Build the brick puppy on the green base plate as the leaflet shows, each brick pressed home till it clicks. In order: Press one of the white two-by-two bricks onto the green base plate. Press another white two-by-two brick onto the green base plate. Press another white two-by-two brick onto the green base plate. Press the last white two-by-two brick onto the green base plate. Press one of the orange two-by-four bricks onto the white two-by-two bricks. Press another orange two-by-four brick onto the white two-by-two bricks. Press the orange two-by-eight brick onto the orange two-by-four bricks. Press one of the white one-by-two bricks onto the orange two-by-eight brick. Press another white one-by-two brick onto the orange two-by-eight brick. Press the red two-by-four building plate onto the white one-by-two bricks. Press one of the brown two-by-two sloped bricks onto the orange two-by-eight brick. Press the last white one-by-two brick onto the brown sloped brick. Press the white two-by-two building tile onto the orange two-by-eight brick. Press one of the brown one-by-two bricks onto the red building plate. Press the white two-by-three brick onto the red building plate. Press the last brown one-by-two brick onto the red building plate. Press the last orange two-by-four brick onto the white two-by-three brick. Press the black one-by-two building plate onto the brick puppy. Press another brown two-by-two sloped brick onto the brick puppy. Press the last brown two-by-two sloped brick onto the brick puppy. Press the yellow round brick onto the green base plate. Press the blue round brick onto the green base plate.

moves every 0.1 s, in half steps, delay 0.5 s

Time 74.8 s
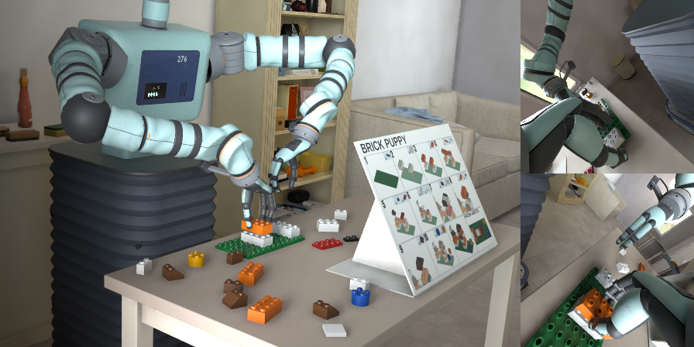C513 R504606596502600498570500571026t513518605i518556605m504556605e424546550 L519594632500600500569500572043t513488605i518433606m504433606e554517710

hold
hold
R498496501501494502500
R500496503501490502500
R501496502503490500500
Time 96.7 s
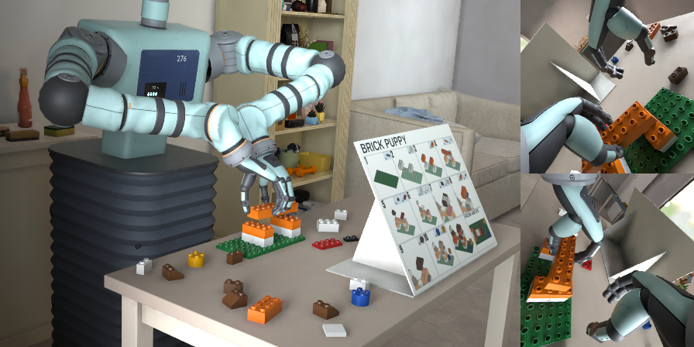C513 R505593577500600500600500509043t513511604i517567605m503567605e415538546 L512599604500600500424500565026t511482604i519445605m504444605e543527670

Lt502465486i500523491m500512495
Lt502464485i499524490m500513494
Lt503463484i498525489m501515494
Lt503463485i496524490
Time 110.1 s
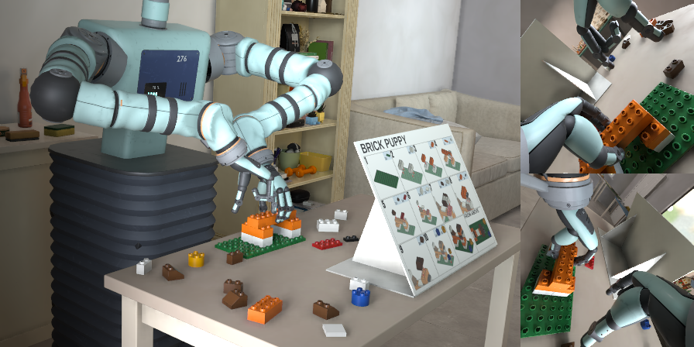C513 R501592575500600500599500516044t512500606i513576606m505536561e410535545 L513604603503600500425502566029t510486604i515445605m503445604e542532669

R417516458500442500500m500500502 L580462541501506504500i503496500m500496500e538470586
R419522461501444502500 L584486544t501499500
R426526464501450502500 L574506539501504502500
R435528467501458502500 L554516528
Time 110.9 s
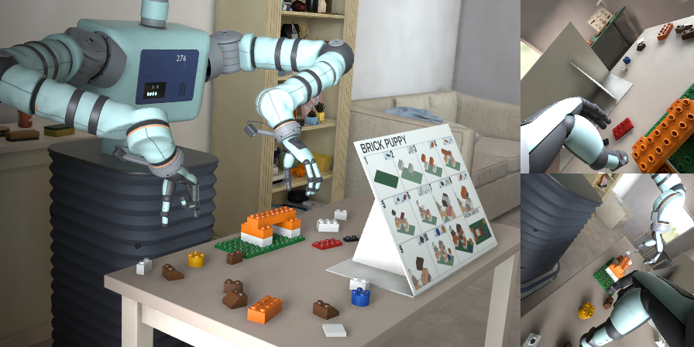C513 R465594556501600500559500581048t513498605i513581606m505536563e385529545 L529590612501600500428501569046t512491604i517432605m503432605e551520687

hold
hold
R500500503500500500500t500499500
R499512506t500505500i500494500
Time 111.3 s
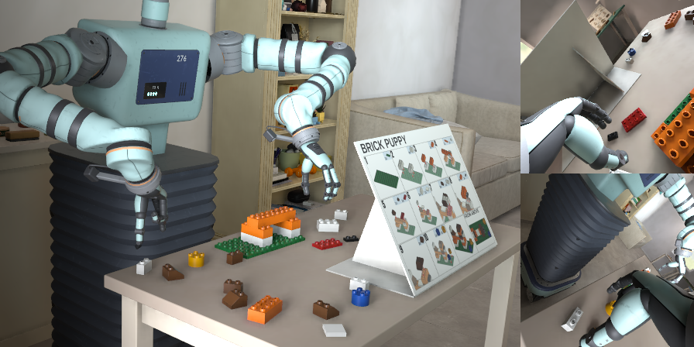C513 R453600550500600501537499593049t513497605i513582605m505536563e382531546 L537593616500600500429500570046t512490604i517432605m503432605e552522695

R499526508500498500500t500510500i500489500
R499538506i500489500
R500544503t500509500i500490500
R501538504t500509500i500489500
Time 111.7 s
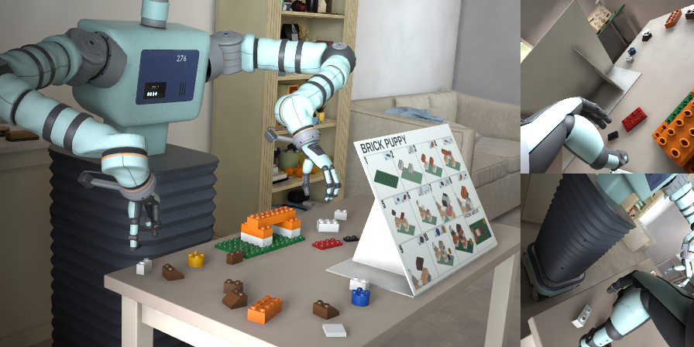C513 R451602549500600500533500594049t513497605i513582605m505536563e382532546 L537593616500600500429500570046t512490604i517432605m503432605e552522695

R500526503t500508500i500489500
Rt500507500i500488500
R500500503t500508500i500494500
R500498503t500510500i500494500
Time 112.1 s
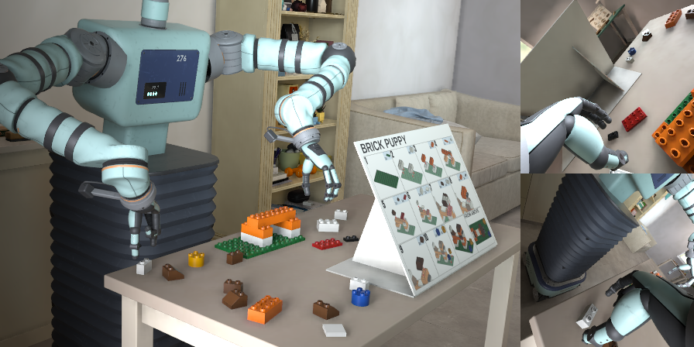C513 R451609550500600500532500595035t513506605i513571606m505536563e384537547 L537593616500600500429500570046t512490604i517432605m503432605e552522695

Rt500503499i500495499
Rt500508498i501487497m500500498
Rt501513496i503481494m500500497
Rt502516496i503481494
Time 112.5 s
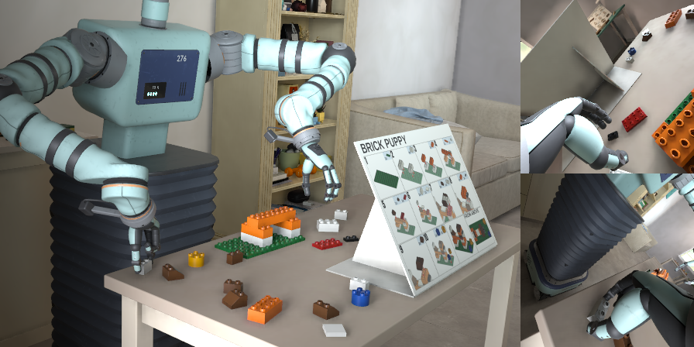C513 R451614550500600500532500595022t513514605i513560606m505536563e384539547 L537593616500600500429500570046t512490604i517432605m503432605e552522695

Rt502520495i503481493m500500497
R500494503m500500497
R501478504500502500500
R505460507500506500500m500500497
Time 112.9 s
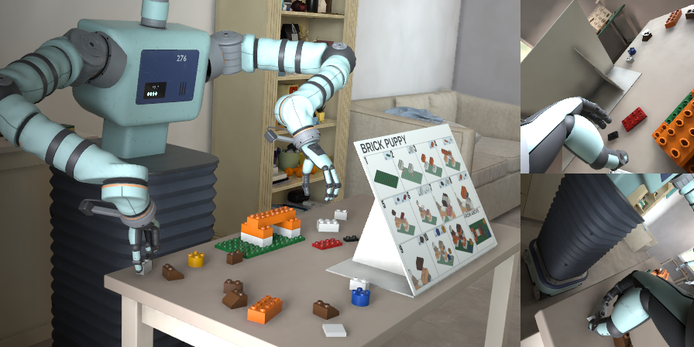C513 R451614550500600500532500595017t513516605i513557606m505536562e384539547 L537593616500600500429500570046t512490604i517432605m503432605e552522695

R523450518500518500500
R544446535500530500500
R562456547500538500500m500500498
R571470553500542500500e527494493
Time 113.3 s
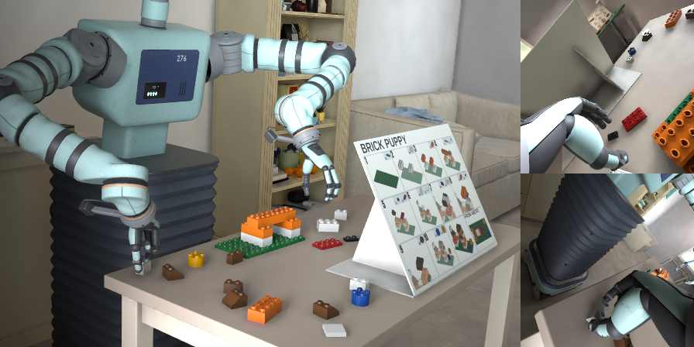C513 R451614550500600500532500595017t513516604i514555605m505537558e384539547 L537593616500600500429500570046t512490604i517432605m503432605e552522695

R567480551500536500500
R557486543500528497500m500501498
R542490532500520497500
R528492522500514500500
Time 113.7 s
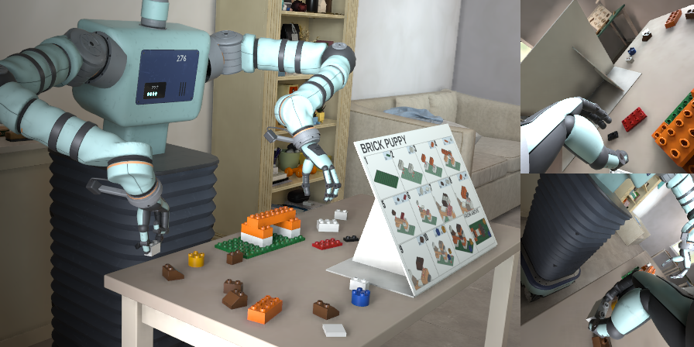C513 R458604555500600500548500588017t513516605i514555605m505537556e384534546 L537593616500600500429500570046t512490604i517432605m503432605e552522695

hold
R503496505499502498500
hold
hold
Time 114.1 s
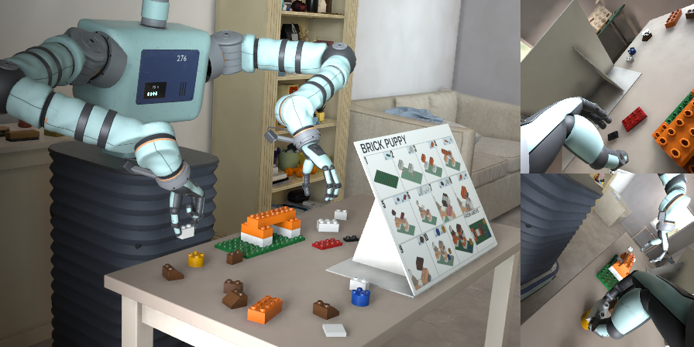C513 R472600565500600500569500573017t513516605i514555605m505537553e390534545 L538594616500600500429500570046t512490604i517432605m503432605e552522695

hold
B500498503
B499492513
B498483527
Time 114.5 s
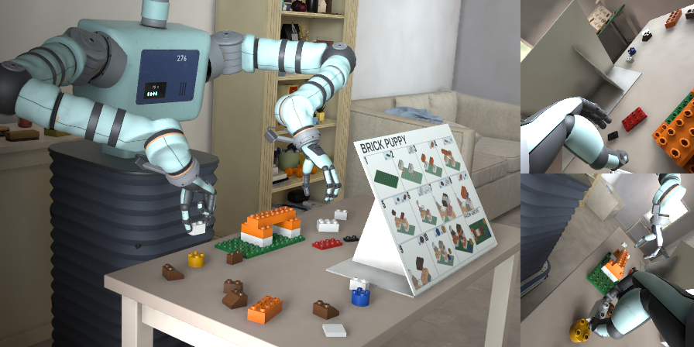C513 R475600567500600500572500569017t513516605i514555605m505538553e391534545 L537594616500600500429500570046t512490604i517432605m503432605e552522695

R494498499 B497474541
B496466552
B496461561
B496457567
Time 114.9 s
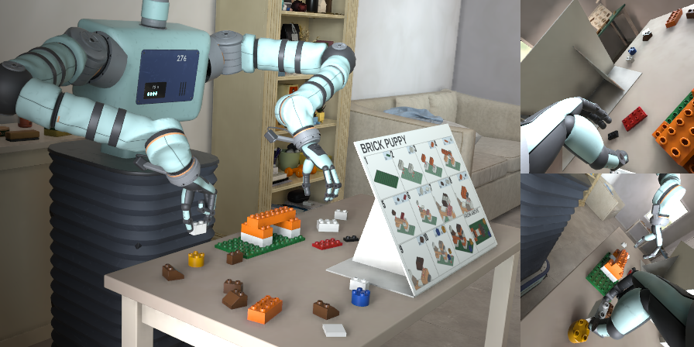C513 R475600567500600500571500570017t513516605i514555605m505538553e391534545 L538594617500600500428500570046t512490604i517432605m503432605e552522695

B496455571
B496455571
B496457568
Rt503519496 B497460562
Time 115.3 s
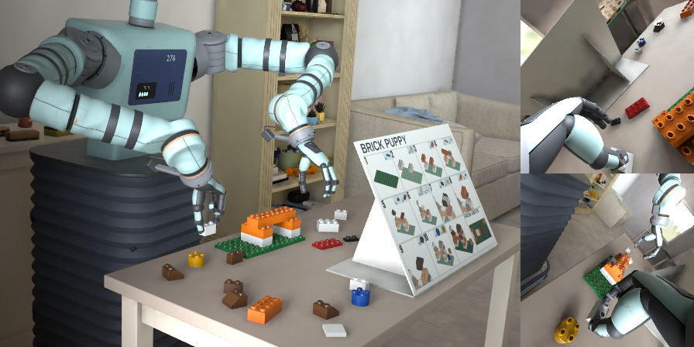C513 R481600566500600500561500579017t513516605i514555605m505538553e399534534 L536593624500600500419500559046t512490604i517432605m503432605e541522702

B497466554
B497473543
B498481530
B499490516
